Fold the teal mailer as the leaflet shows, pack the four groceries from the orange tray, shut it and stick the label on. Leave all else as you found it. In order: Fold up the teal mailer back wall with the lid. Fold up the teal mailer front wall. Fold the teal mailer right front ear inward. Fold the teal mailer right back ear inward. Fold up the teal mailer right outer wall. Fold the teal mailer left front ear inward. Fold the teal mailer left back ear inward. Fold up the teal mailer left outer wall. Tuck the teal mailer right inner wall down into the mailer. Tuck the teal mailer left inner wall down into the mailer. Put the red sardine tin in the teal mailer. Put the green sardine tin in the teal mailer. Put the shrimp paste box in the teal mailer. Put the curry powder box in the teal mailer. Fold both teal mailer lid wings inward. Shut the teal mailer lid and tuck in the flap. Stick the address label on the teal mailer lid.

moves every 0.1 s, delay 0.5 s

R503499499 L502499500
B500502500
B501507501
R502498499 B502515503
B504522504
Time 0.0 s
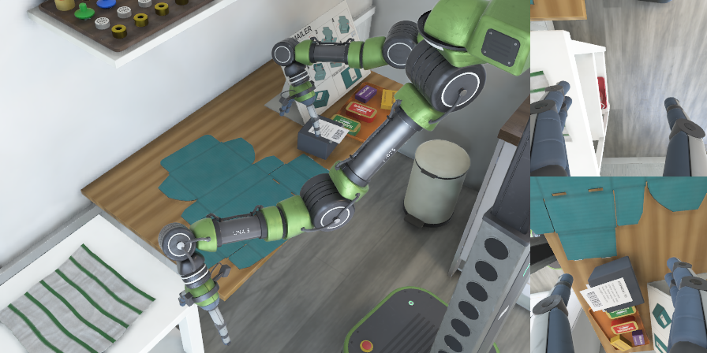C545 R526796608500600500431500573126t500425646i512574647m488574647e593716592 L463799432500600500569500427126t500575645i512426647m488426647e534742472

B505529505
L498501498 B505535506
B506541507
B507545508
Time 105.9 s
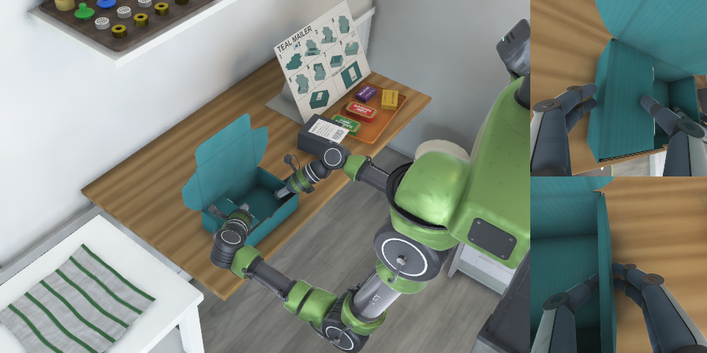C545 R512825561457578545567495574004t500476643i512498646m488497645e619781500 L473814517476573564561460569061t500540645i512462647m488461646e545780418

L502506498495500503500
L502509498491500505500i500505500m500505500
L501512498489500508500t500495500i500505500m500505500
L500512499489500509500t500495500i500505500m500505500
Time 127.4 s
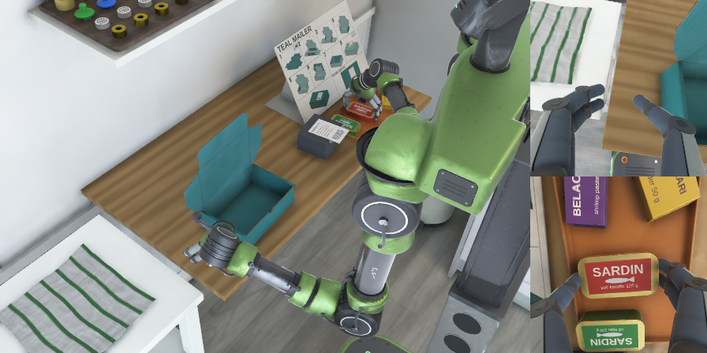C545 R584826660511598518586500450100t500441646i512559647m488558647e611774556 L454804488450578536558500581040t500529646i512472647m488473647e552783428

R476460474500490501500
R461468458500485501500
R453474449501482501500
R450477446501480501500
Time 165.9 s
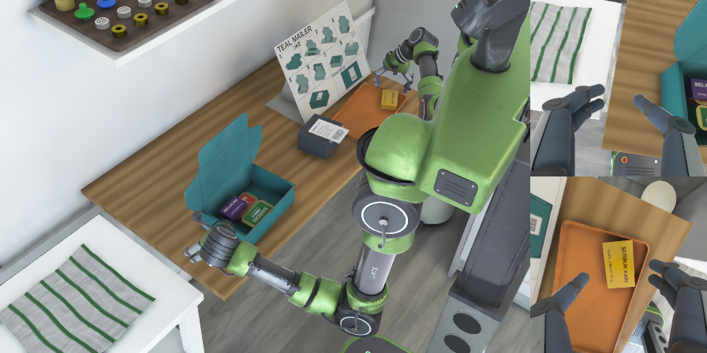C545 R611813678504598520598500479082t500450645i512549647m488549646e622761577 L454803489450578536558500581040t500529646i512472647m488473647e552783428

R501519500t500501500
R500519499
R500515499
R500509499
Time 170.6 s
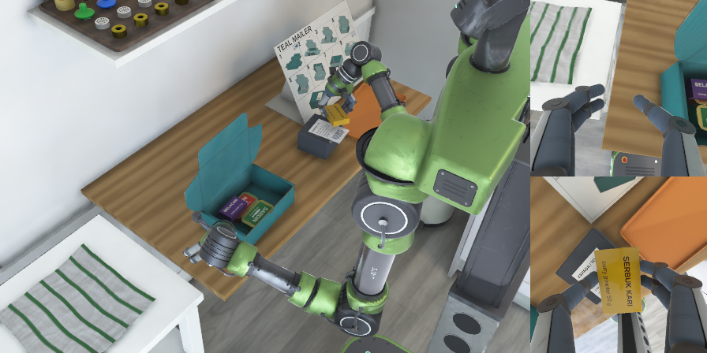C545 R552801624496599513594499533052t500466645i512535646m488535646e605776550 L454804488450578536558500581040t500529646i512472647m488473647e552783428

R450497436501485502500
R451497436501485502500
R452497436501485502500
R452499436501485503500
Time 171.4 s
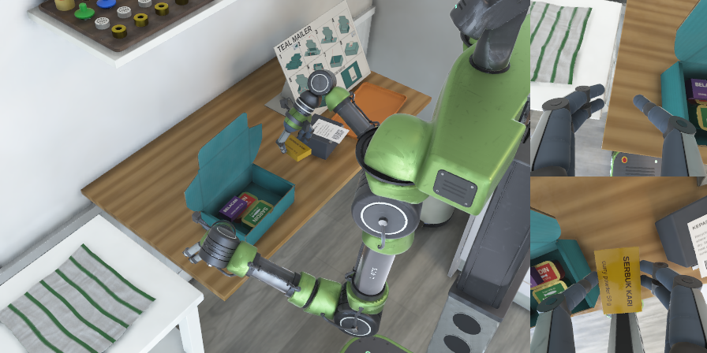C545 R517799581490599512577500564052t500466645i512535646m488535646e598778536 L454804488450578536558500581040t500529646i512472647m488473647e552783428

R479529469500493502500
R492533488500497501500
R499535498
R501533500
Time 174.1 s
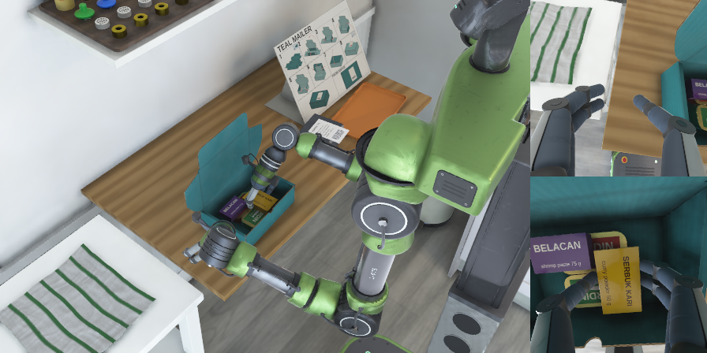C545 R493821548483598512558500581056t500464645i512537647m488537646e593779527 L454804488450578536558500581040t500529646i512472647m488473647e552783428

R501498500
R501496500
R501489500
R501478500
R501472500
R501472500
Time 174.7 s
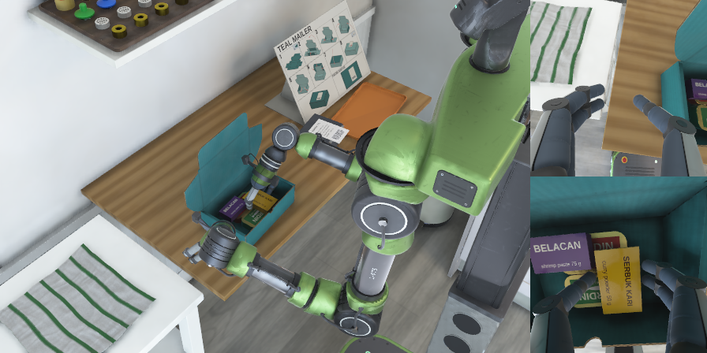C545 R493821549483598512558500581064t500459645i512540647m488540646e593779527 L454804488450578536558500581040t500529646i512472647m488473647e552783428

R501475500
R501475500
R501479500
R501486500
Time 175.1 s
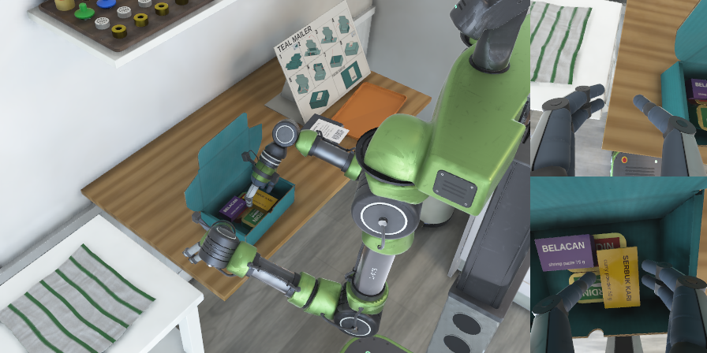C545 R493817549483598512558500581064t500459645i512540647m488540646e593778527 L454804488450578536558500581040t500529646i512472647m488473647e552783428

hold
hold
hold
hold
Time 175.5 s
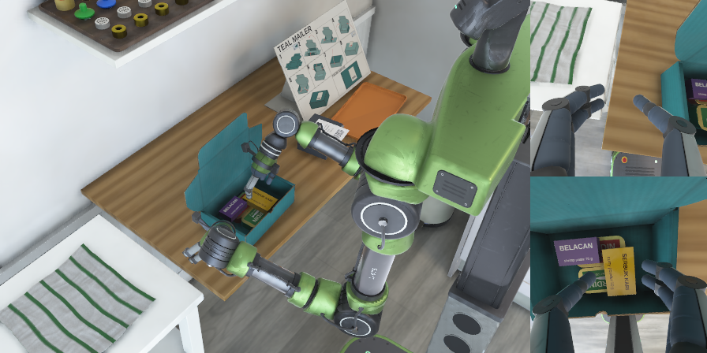C545 R493808549483598512558500581064t500459645i512540647m488540646e591778527 L454804488450578536558500581040t500529646i512472647m488473647e552783428

R501499499
hold
L502499500
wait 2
R500499500 L501499500
R498499500500499500500 L499499499500499500500 B498501497
R495499500 L497499498 B496503494
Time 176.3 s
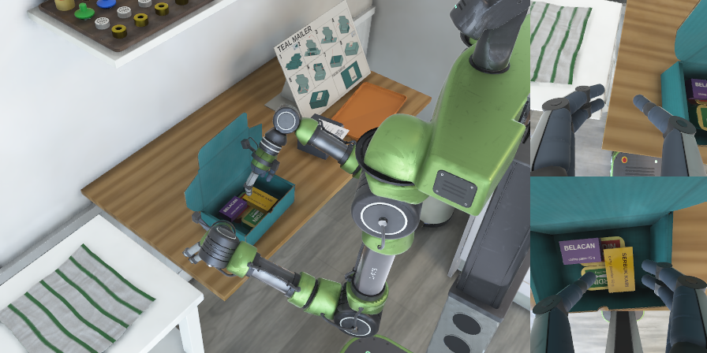C545 R493806548483598512558500581064t500459645i512540647m488540646e590778528 L454804488450578536558500581040t500529646i512472647m488473647e552783428

R492499499500498500500 L496499496500498500500 B493504490
R489499498500497500500 L495499495500497500500 B492505488
R486499498500496501500 L493499494500496500500 B490506486
R483499499500496501500 L492499494500496500500 B489507484
R481500499500496500500 L490500493500496500500 B488508482
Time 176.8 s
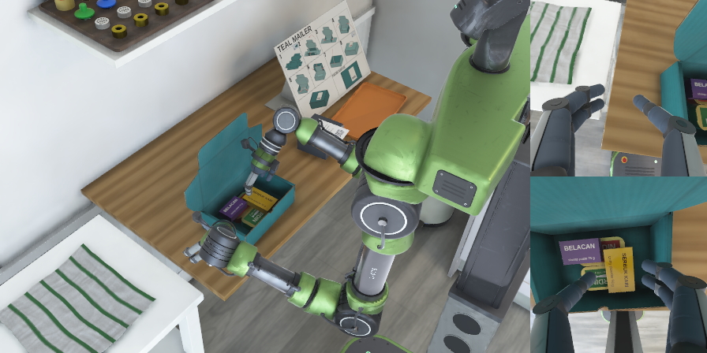C545 R493806549483598512558500581064t500459645i512540647m488540646e590777528 L454804489450578536558500581040t500529646i512472647m488473647e552783428

R480500499500495500500 L490499493500495500500 B488508481
R479499499500495500500 L489499492500495500500 B487508481
R479499499500495500500 L489499493500495500500 B487508482
R481499499500496501500 L490499493500495500500 B488508482
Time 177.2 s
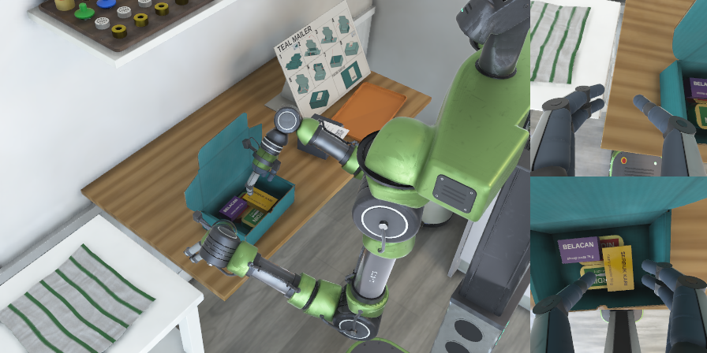C545 R494806549483598512559500581064t500459645i512540647m488540646e590776525 L455803489450579536559500581040t500529646i512472647m488473647e551783427

R482499499500496501500 L491499493500496501500 B489507483
R483499499500496500500 L492500494500496501500 B490506485
R485499499500496500500 L493499495 B491505488
R489499499 L495499496500497500500 B493504490
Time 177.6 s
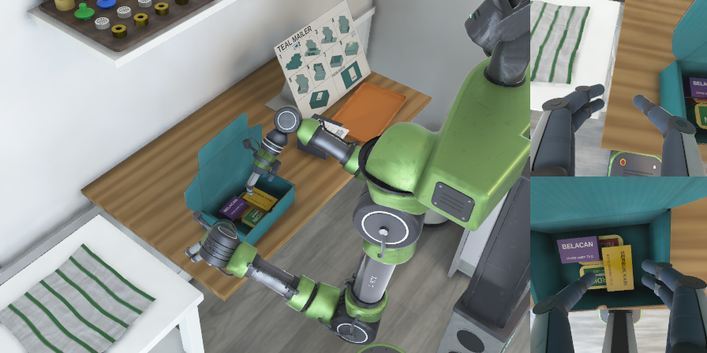C545 R494806549483598512559500581064t500459645i512540647m488540646e590773522 L455803489450579537559500581040t500529646i512472647m488473647e550783424

R493499500500498500500 L496499497 B495503493
R496499500 B498502496
hold
hold
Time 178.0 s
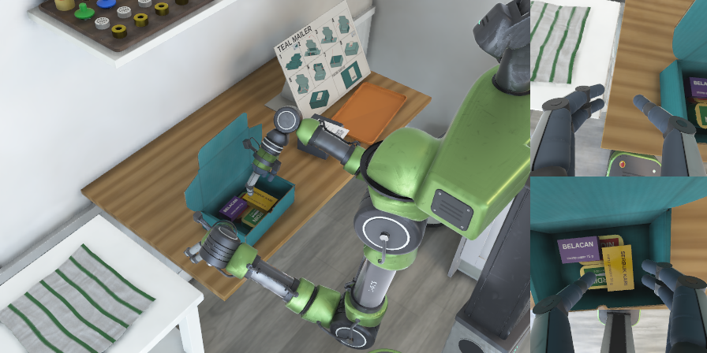C545 R494806548483598512559500581064t500459645i512540647m488540646e590770519 L455804489450578537559500581040t500529646i512472647m488473647e550783422

hold
R502499500
hold
hold
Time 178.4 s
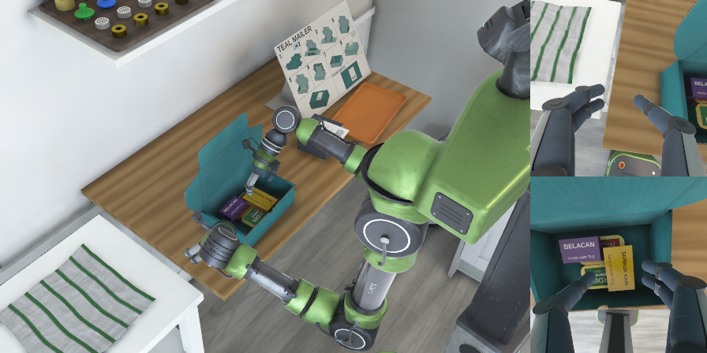C545 R493806548483598512558500581064t500459645i512540647m488540646e589768518 L455803488450579537559500581040t500529646i512472647m488473647e549782421

hold
hold
R500489501508492502500t500502500i500498500m500498500 L504500510501500501500
R500478501516485503500t500508499i500494500m500494500 L507500521501500502500
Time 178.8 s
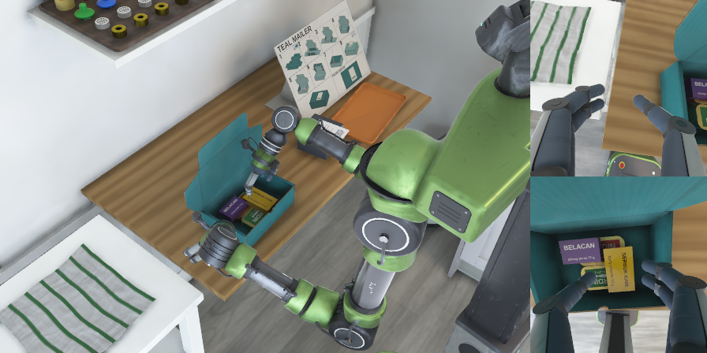C545 R493806549483598512558500581064t500459645i512540647m488540646e589768518 L455804488450579536559500581040t500529646i512472647m488473647e549782421

R498472499522479503500t500504500i500497500m500497500 L510501528501500502500
R496472497524477503500t500499500i500499500m500499500 L511501530501500503500
R494474496524477502500t500497500 L511502530502500503500
R493475496524477502500 L511502531502500503500
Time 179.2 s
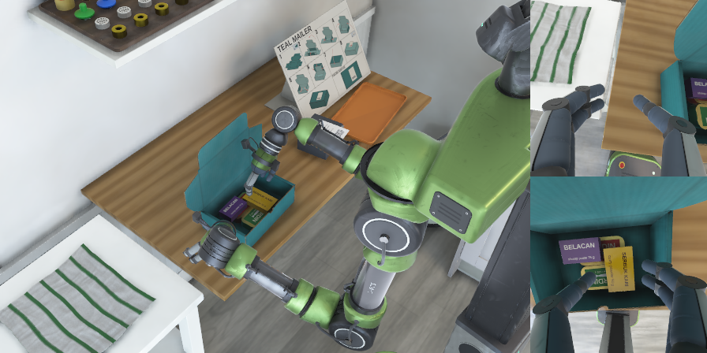C545 R493806549483598512558500581064t500459645i512540647m488540646e589768518 L455804488450579536559500581040t500529646i512472647m488473647e549782421

R493475496524477502500t500499500i500501500m500501500 L512501530503500503500
R493475495524477501500 L513501530503500503500
R493474495524477501500 L514501530503500503500
R493474494525478501500 L515501529502500503500
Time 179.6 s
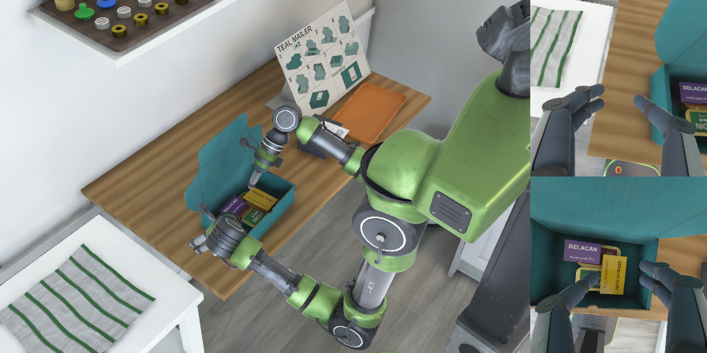C545 R491797549474592531538480590057t500462645i512537647m488537646e588769515 L457804498448577537559500581040t500529646i512472647m488473647e549782421

R493473494525478500500 L515502528502500503500
R494473494525478500500 L514506527502500503500
R493472494525478499500 L505520522
R493472494525478499500 L495534517
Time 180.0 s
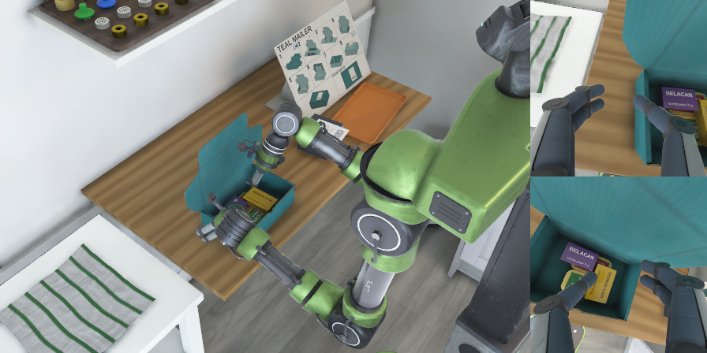C545 R488788548462580547513455588059t500461645i512538647m488538646e588769512 L461805508445574539558500581040t500529646i512472647m488473647e549782422

R493471494525478499500 L489543513
R493471493525478498500 L489543510
R493470493525478498500 L493537505
R495472493524479498500 L497527502
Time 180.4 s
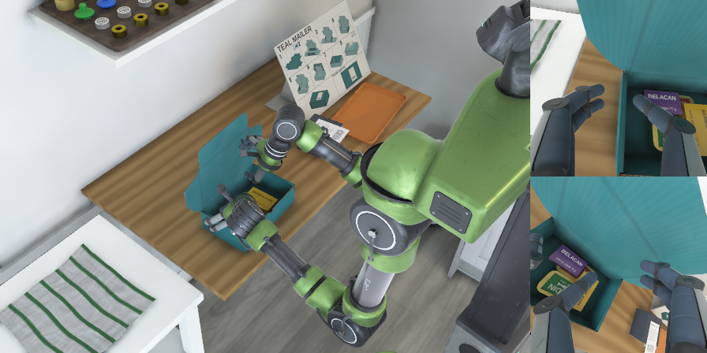C545 R485779546447564556492431572059t500461645i512538647m488538646e588770508 L465807518443571541558500581040t500529646i512472647m488473647e549782423

R497480494517485498500 L500516500
R500489497 L502508500
R501496500503498500500
hold
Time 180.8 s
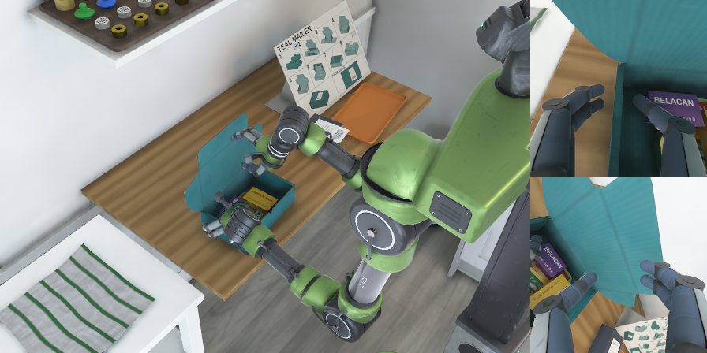C545 R482769544433548557475414544059t500461645i512538647m488538646e588770505 L462821523443571541558500581040t500529646i512472647m488473647e547782426

Lt500502501
hold
hold
Lt500503500
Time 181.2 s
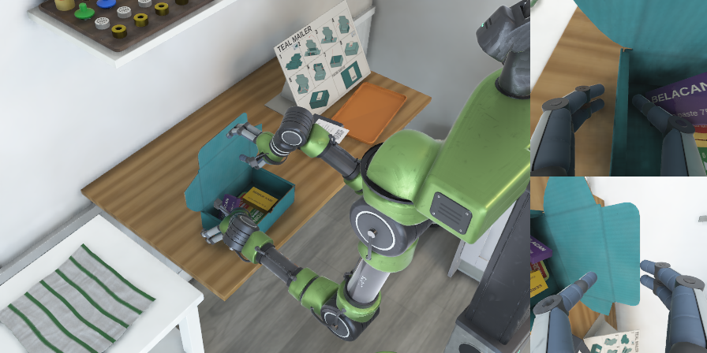C545 R480763542425540553468408523059t500461645i512538647m488538646e588771504 L461826523442571541558500581038t500528645i512472647m488473647e546782426

hold
hold
R488500512 Lt500495500i500505500m500506500
R476500522
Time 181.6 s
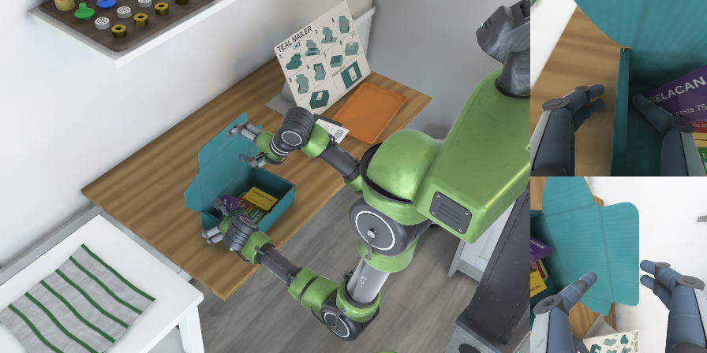C545 R480763543425539553468408523059t500461645i512538647m488538646e588771504 L461826523443571541558500581039t500528646i512472647m488473647e546782426

R470500526 Lt500495500i500505500m500506500
R474503522 Lt500495500i500505500m500506500
R483509513 Lt500495500i500505500m500506500
R492515507501500501500 Lt500495500i500505500m500506500
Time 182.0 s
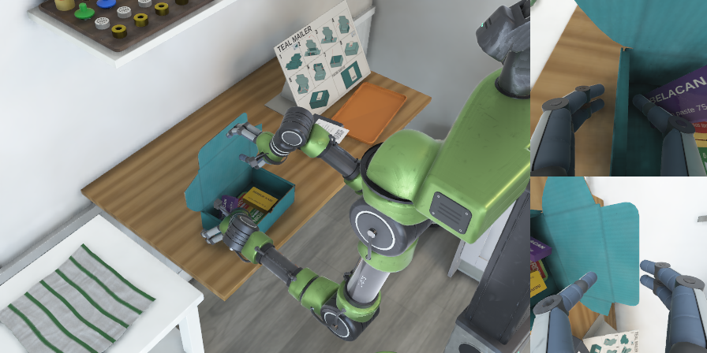C545 R480763543425539553468408523059t500461645i512538647m488538646e588771504 L461826523443571541558500581039t500529646i512472647m488473647e546782426

R497515503504500505500 Lt500495500i500505500m500506500
R498511502507500509500 Lt500495500i500505500m500506500
R497508503510500513500 Lt500495500i500505500m500506500
R496507504512500516500 Lt500495500i500505500m500506500
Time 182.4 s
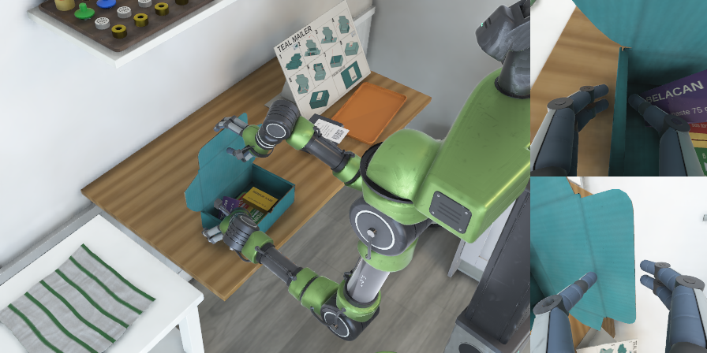C545 R470764551425539554468408523059t500461645i512538647m488538646e582766507 L461827523443571541558500581026t500522645i512478647m488480647e546782426

R496508504512500518500 Lt500495500i500505500m500506499
R496510504512500518500 Lt500501500i500505500m500501499
R495512505512500517500 Lt500501500i500506500
R495514505511499515500t500497501i500498500 Lt500495498i500503499m500506498
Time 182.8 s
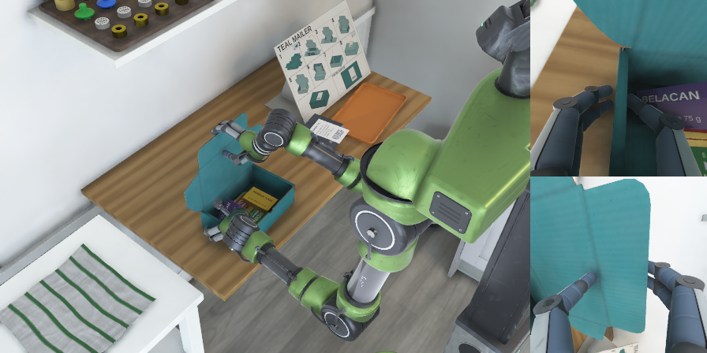C545 R468768552423532555474405519060t500461645i512538647m488538646e583767507 L461826523443571541558500581013t500516645i512484647m488487647e546782426

R495517505509499513500i500497500m500497500 Lt500486495i500508496m500512496
R496520504508500510500t500494502m500496500 Lt500479490i500514493m500517493
R501522501507500509500t500493501i500495499m500495500 Lt500479489i500516492m500518492
R505524497506500509500i500494499m500494500
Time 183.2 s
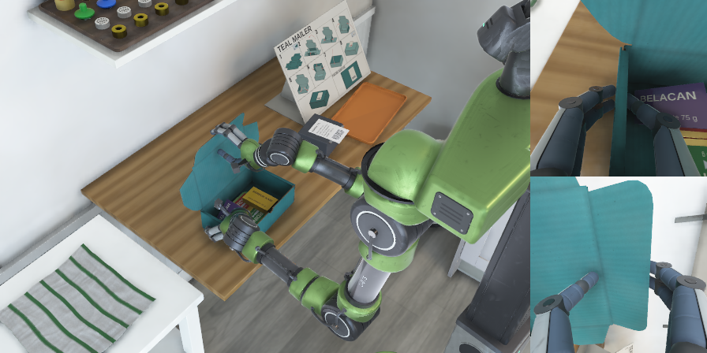C545 R466770553419509558493400505059t500463645i512540647m488540647e590772505 L461826523442571541558500581008t500513646i512489647m488489647e546782426

R509525494t500495500i500493499m500493499 Lm500519492
R509526494501500502500t500505500i500496500m500496500
R509525495499500499500t500515497i500491499m500491499
R507522496498500497500t500522495i500486498m500486498
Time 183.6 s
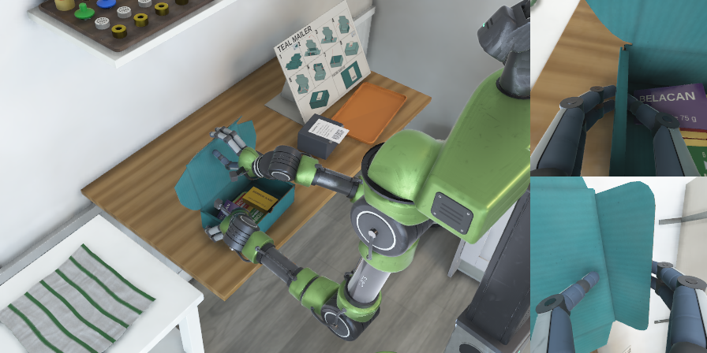C545 R464774555419491558507400495061t500463646i512542647m488542647e594773504 L461826523442571541558500581004t500511645i512490647m488490647e546782426

R506521497496500494500t500496500i500497500m500497500
R505519497495500492500t500489502
R504514498i500502501
Rm500499500
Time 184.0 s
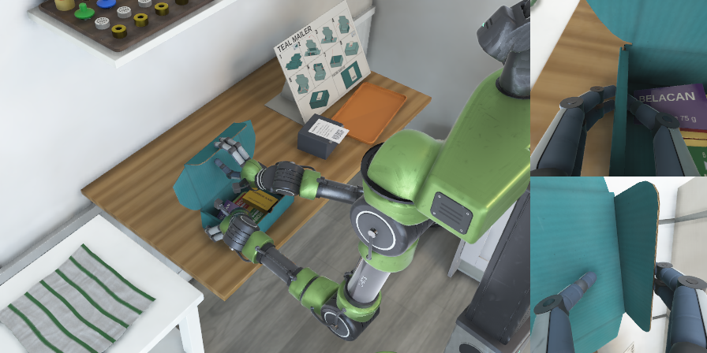C545 R466782553420484558513401491061t500462646i512540646m488540647e598775503 L461826523442571541558500581004t500511645i512490646m488490647e546782426

Rm500497500
Ri500496500m500496500
Ri500495500m500495500
Rm500494500
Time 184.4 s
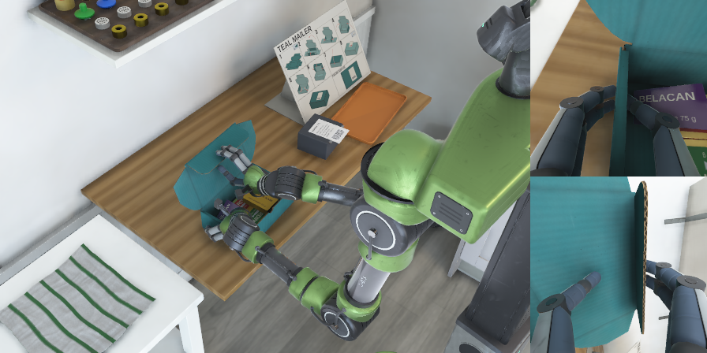C545 R468788552419491558508400495059t500464645i512540646m488540647e599776502 L461826523442571541558500581004t500511645i512490646m488490647e546782426

R502495500t500497500i500498500m500497500 Lt500490496i500508497m500510496
R503482499i500498500 Lt500499500i500501500m500501500
R505467498 Lt500501500i500499500m500499500
R506456497m500498500 Lt500503500i500497500m500497500
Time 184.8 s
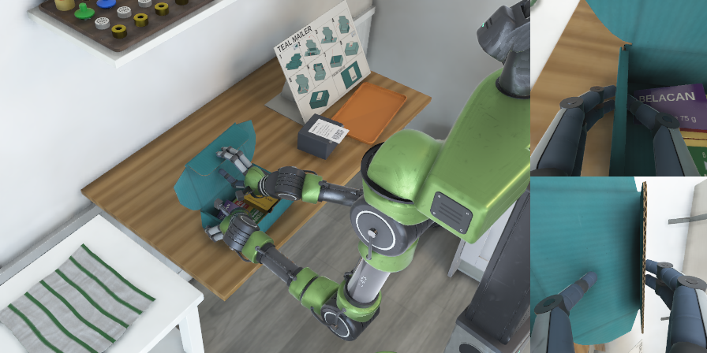C545 R468789552419492558506400496063t500461646i512541647m488541647e599776502 L461826523442571541558500581004t500511645i512490646m488490647e546782426

R512456492 Lt500503499i500496499m500496499
R522461485i500501500m500501500 Lt500508500i500492500m500490500
R538472474499500500500 L503492499t500519500i500485500m500484499
R554484465497500501500m500502500 L507480496t500529499i500480500m500479499
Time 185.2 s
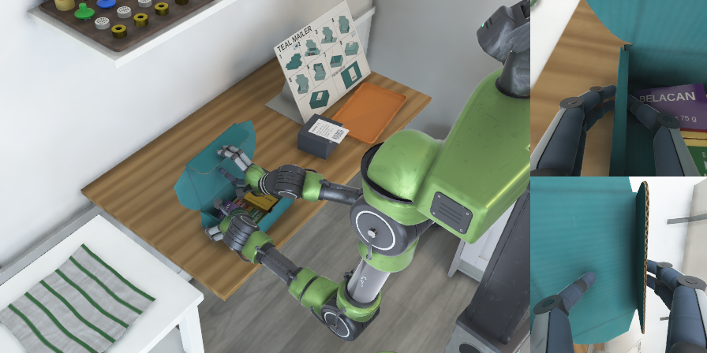C545 R469786552419493558506400496065t500459646i512541647m488541647e600776502 L461826523442571541558500581006t500512645i512489647m488489648e546782426

R558494471490499503500 L510469494t500529499
R550501491480498507500 L512462493t500523498m500491500
R538504510471496510500 L511461492501501501500
R529507522465495511500 L509461492503502502500t500497501
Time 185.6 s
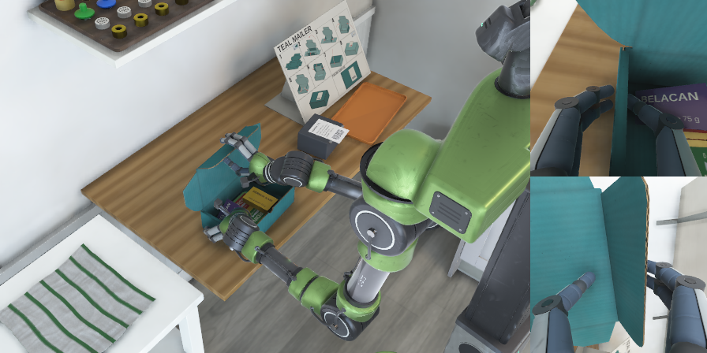C545 R473772549419493558505400496064t500458646i512540647m488539647e602777501 L461826523443571541558500581016t500516645i512484647m488483647e546782426

R525507526463495511500 L504465491505504504500t500489502
R525506527463495511500 L500470490508506506500t500488502
R525504526463495512500 L497476489511508507500t500492501
R525505526463495512500 L496479490513509508500
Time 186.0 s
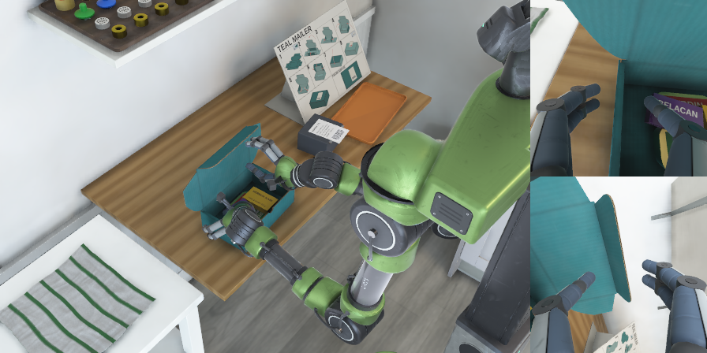C545 R491770541418499557509401511065t500458646i512540647m488541647e617781498 L464816521442571541558500581064t500547644i512466647m488466646e548782425

R525505526463495512500 L494480490514510509500
R525506527464495512500 L494481490513510510500
R524505527464495512500 L493482490513510510500
R524505527463495512500 L494481491513510509500
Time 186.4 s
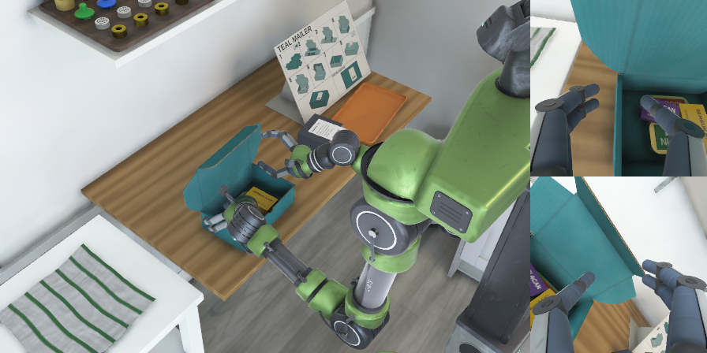C545 R499773550414512550519417552065t500458646i512540647m488541647e624782499 L465805518442565549563498578056t500539645i512465646m488465647e551783422

R524505527463495512500 L494481491513510509500
R524506527463495512500 L494481491513509509500
R510513531469496510500 L493482490514509509500
R486525537478497507500 L493482490514510509500
